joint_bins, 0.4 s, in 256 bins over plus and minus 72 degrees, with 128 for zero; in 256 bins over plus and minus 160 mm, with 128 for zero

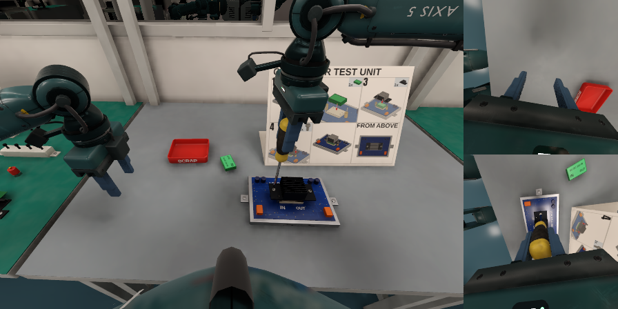R joints 121 33 -104 105 -64 87 -27, 410 -108 1012, -1 0 -100, 99 10 -1, 29. L joints 79 61 -69 121 -89 101 -34, 384 250 918, 0 -1 -100, 100 -4 0, 56. Torso joints 316. Base. Head 0 43. Camera 112 0 1249, 73 0 -68, 0 -100 0

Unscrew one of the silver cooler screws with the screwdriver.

137 126 116 128 134 121 213 0 128 128 128 128 128 128 128 130 128 128 128 128 128 128
